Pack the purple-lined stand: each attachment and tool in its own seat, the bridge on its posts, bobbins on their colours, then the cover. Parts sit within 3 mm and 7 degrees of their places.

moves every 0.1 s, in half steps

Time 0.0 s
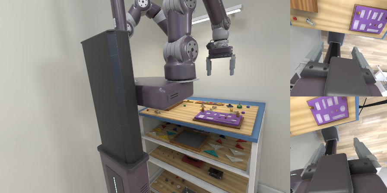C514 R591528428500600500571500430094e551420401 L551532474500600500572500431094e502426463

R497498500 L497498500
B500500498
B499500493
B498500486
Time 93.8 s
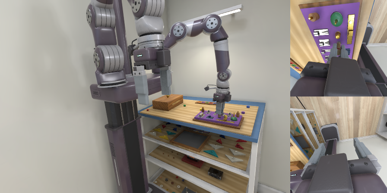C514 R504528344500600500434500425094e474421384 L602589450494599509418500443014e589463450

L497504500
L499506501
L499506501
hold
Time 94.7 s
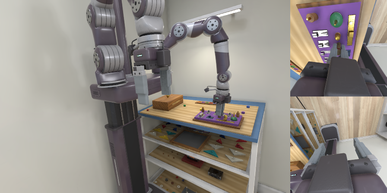C514 R504528344500600500434500425094e474421384 L602591450494599509418500443018e590466450

hold
hold
L499494499
L499470499
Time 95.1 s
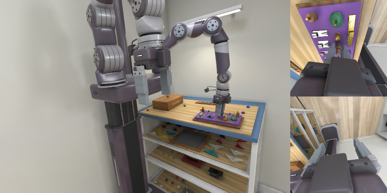C514 R504528345500600500434500425094e474421384 L602591450494599509418500443024e590466450

L499444504500496500500
L502428530500474497500
L510428556500448494540
L520452581500426492540
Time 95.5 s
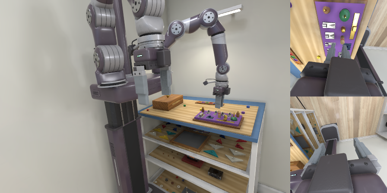C514 R504528344500600500434500425094e474421384 L603580454495600508425502434024e586454456

L523480595500410492540
L523498595500404492519
L523500593500402492500
L520500587500402492500
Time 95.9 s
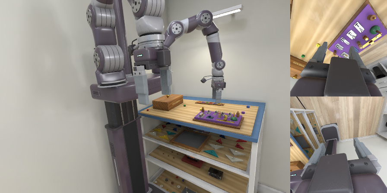C514 R504528345500600500434500425094e474421384 L609576475497600504488504401072e586452472

L517498582500402492500
L518498580497402492500
L518498580496402493500
L517500579497402494500
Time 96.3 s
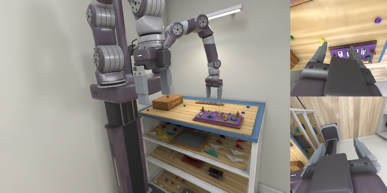C514 R504528345500600500434500425094e474421384 L613576492500600501556501417072e586454485

L518498577497404494500
L518498577496404496500
L518500577493404496500
L518504577493406496500
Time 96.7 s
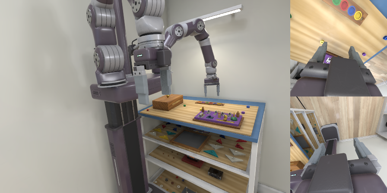C514 R504528345500600500434500425094e474421384 L617576508503600498596497473072e585456496

L518508580491404497500
L520516584493404499500
L520526584492406500500
L518538580492412500500
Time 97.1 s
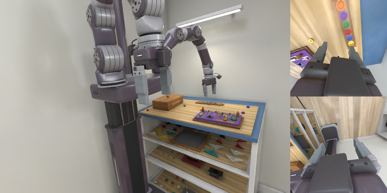C514 R504528345500600500434500425094e474421384 L621580525506600495591497542072e585464508

L518548569493424499500
L511552546496442499500
L504548523497462500500
L500530508500482500500
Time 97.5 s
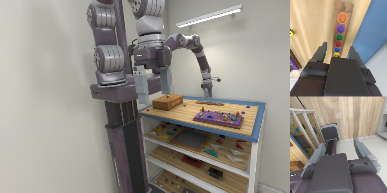C514 R504527345500600500434500425094e474421384 L624590536508599493564500577072e586476515

L500510500501494499500
hold
L497498497
hold
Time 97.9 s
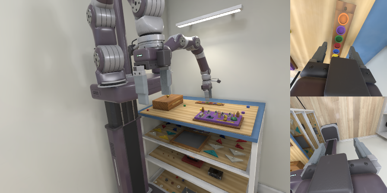C514 R504528345500600500434500425094e474421384 L624592536508599494562500579072e586478515

hold
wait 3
L498498496
hold
hold
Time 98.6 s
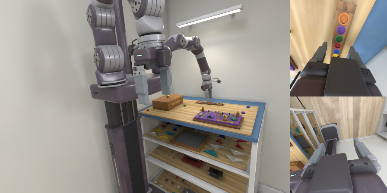C514 R504528345500600500434500425094e474421384 L624592536508599494562500578072e586478515

hold
L497518500500502500492
L499536499499502501500
L497542497
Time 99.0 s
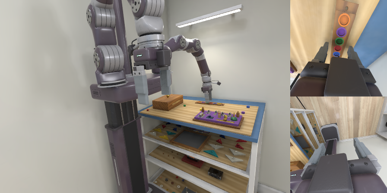C514 R504528345500600500434500425094e474421384 L624596536508599493563500578064e586482516

L499534499
L499520499
hold
hold
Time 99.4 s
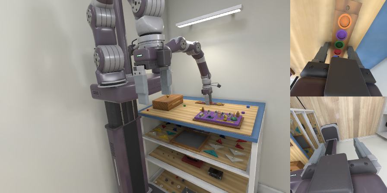C514 R504528345500600500434500425094e474421384 L624601535507599493563501578064e587486516

L497498500499500499474
hold
hold
hold
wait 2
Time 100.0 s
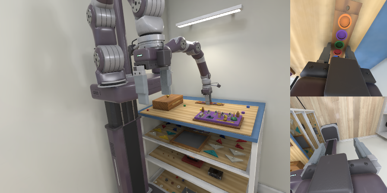C514 R504528345500600500434500425094e474421384 L624601536508599493563501578047e587486516

L497472494503514500500
L495448485506532500500
L490434464506556500500
L485432442508578500500
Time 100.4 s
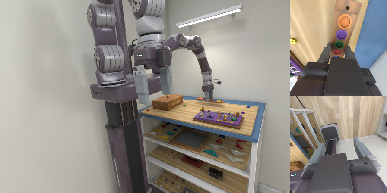C514 R504527345500600500434500425094e474421384 L623591531507600495582498556047e587477513

L482442431508590500500
L482454426509592503500
L482466426507592504500
L481474427507594504500
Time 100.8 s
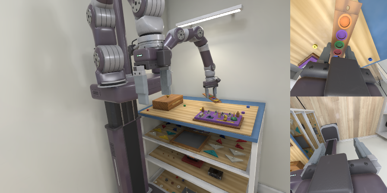C514 R504528345500600500434500425094e474421384 L620582516503600498600497493047e587465503

L481480427506596503500
L481482427504594504500
L481486427503594506500
L482488428503592506500
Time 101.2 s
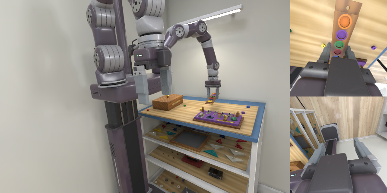C514 R504528345500600500434500425094e474421384 L616579501500600501573501431047e587459492

L482492428503594506500
L482496428502592507500
L481496427502592507500
L481498424500592508500
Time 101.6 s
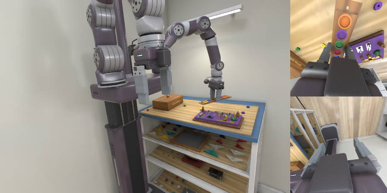C514 R504528345500600500434500425094e474421384 L613579486496600504513505401047e588457481

L479498420500590508500
L479498417499588510500
L480500419499580510500
L481506424497570509500
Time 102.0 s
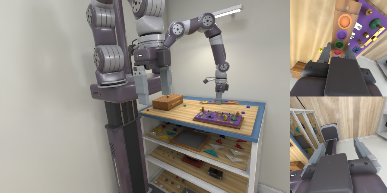C514 R504528344500600500434500425094e474421384 L610579469493599508453503412047e588456467

Re500502500 L485518445497552506500e513514457
L490526466497532503500
L495520487499514501500
L497508497
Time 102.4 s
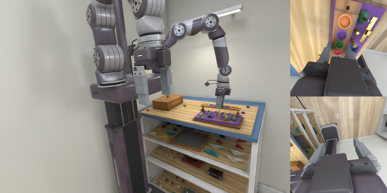C514 R504528344500600500434500425094e474421384 L608583462492599508435501424047e590459461

hold
L497498500500500500500
hold
hold
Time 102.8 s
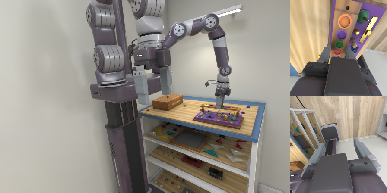C514 R504528344500600500434500425094e474421384 L608584462492599508435501424047e591460461

hold
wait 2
L497498503
hold
hold
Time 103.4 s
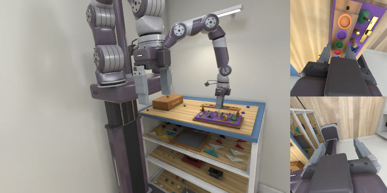C514 R504528345500600500434500425094e474421384 L608584462492599508435501424047e591460461

hold
L499500501
L500504500
L499506499
L499506499
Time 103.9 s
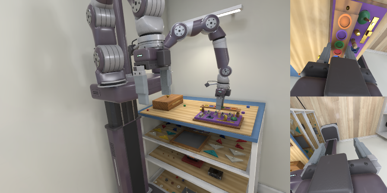C514 R504528345500600500434500425094e474421384 L608585462492599508435501424047e591461461

L497504500
L497504500
L497506500
L499506501
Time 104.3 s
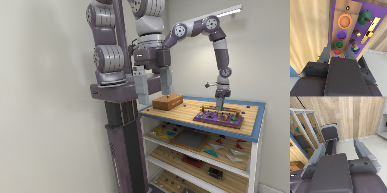C514 R504528345500600500434500425094e474421384 L608586462492599508435501424047e592462460

L499506501499500499500
L499506501
hold
L497500500
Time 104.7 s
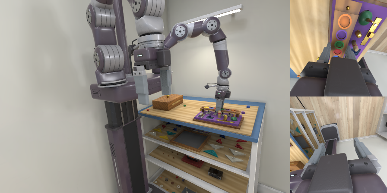C514 R504528345500600500434500425094e474421384 L608588462492599508435501424047e592463461

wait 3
L499500501
L499502501500500500510
L497502500500500500509
hold
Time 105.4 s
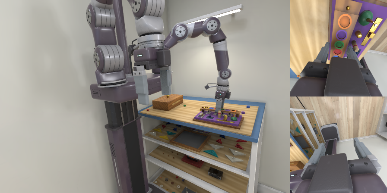C514 R504528345500600500434500425094e474421384 L608588462492599508435501424057e592464461

hold
L499494501500500500493
L496476510
L492458523500496500500
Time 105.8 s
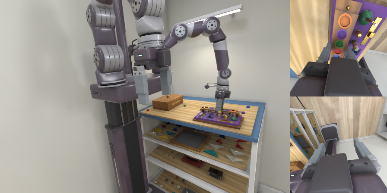C514 R504528344500600500434500425094e474421384 L608587463492599508435501424050e592462461

L482450554500492497500
L475452589500488497500
L467468611500486497500
L466484621501484499500
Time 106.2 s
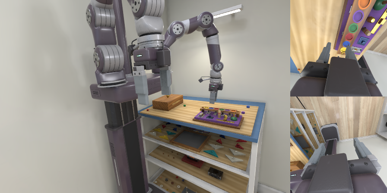C514 R504528345500600500434500425094e474421384 L603578479493600506441501419049e587453474

L464494623501482499500
L466496621501482499500
L464498623500480497500
L464498623501480496500
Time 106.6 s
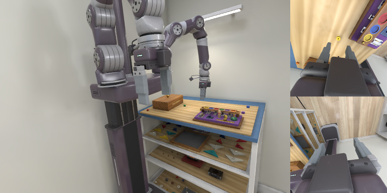C514 R504528345500600500434500425094e474421384 L596577504494600505453501412049e582452494

L463498621503478497500
L466496624501478499500
L466496624500478497500
L466498624500478497500
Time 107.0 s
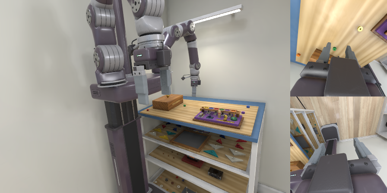C514 R504528345500600500434500425094e474421384 L589577529496600503467502406049e574453513

L464498623500478497500
L464498623501478499500
L464498623501478499500
L464498623501480499500
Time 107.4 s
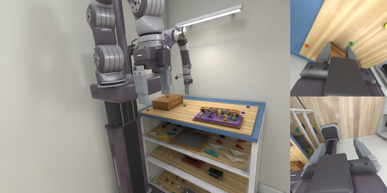C514 R504527345500600500434500425094e474421384 L583577551497600502480501402049e565457527

L466498621500480497500
L466500621500482497500
L466510621501482499500
L466522616501484499500
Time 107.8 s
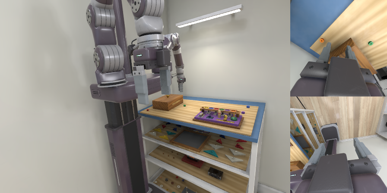C514 R504527345500600500434500425094e474421384 L574578580499600500495500400049e556467539

L472536600501486499500
L477546580501488499500
L486548550501492499500
L494544524
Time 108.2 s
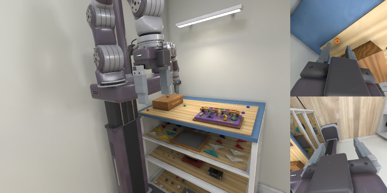C514 R504527345500600500434500425094e474421384 L569587597500600499504499400049e551485546

L499528507503498500500
L500512500
hold
hold
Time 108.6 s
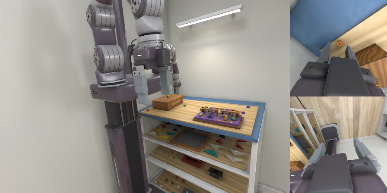C514 R504527345500600500434500425094e474421384 L569591598500600500505500400049e551490546

hold
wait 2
L501498496
hold
hold
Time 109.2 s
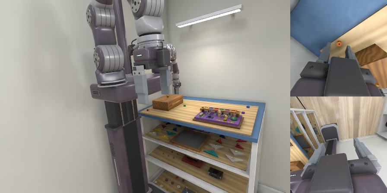C514 R504527345500600500434500425094e474421384 L569591598500600500505500400049e552490546

hold
L500518494500500500486
L500540492
L500546494
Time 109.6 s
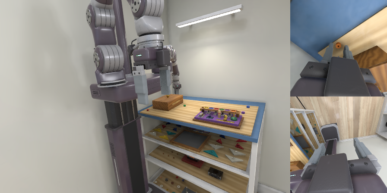C514 R504527345500600500434500425094e474421384 L569595597500600500505500400035e552493546

L500536497
L499520499
hold
hold
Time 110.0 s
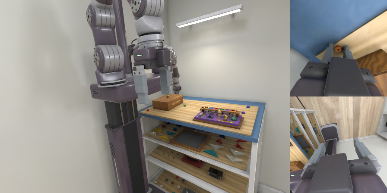C514 R504527345500600500434500425094e474421384 L569601597500600500505500400035e552499546

L500496497500500500479
hold
hold
hold
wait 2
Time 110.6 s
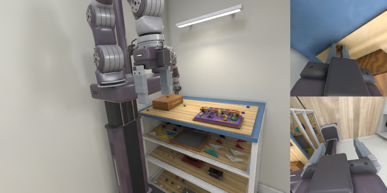C514 R504527345500600500434500425094e474421384 L569601597500600500505500400019e552499546

L501472493500502500500
L505448483500504500500
L515428454500508500500
L524424424500510500500
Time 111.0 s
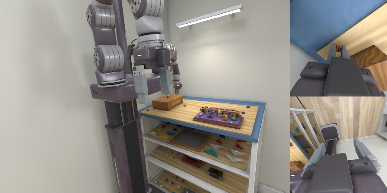C514 R504527345500600500434500425094e474421384 L571592593500600500502500400019e553486545

L534432400500512500500
L539446386497514500500
L540462378497516500500
L541474377497518500500
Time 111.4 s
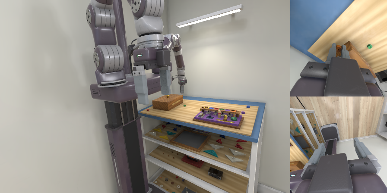C514 R504527345500600500434500425094e474421384 L579581572500600501492501400019e560466535

L541486377497518500500
L543492376497520500500
L543496376497520500500
L543498373500520500500
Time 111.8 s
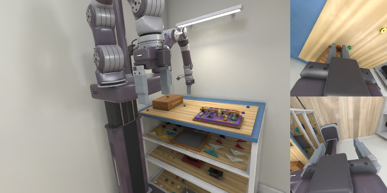C514 R504527345500600500434500425094e474421384 L587579550500600501480501402019e569458523

L543500373500520500500
L541500374497520500500
L541500374497520500500
L541500377499520499500
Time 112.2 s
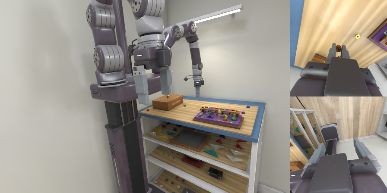C514 R504527345500600500434500425094e474421384 L597579521499600501465501406019e579455507

L543500376499520499500
L543498373499520499500
L541498374499520499500
L541498374497520500500
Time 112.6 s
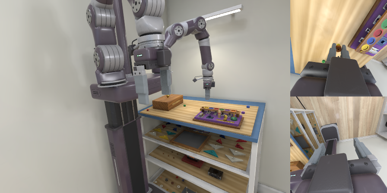C514 R504528345500600500434500425094e474421384 L605579499500600502454501411019e586454489

L541500374497518500500
L541500374497518500500
L543498376499516499500
L540498378499514499500
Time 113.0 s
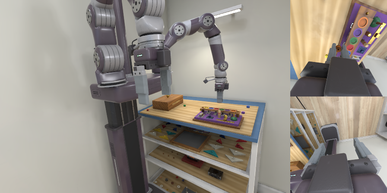C514 R504528345500600500434500425094e474421384 L616579470500600502442501419019e590456470

L536502388497512500500
L532508404497510500500
L523518434497508497500
L510524463
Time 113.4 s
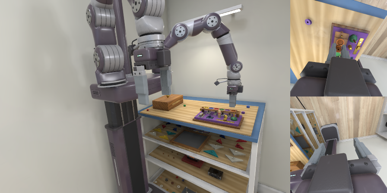C514 R504528344500600500434500425094e474421384 L623581451500600501436501423019e592461457

L504518484499502499500
L501508496
hold
hold
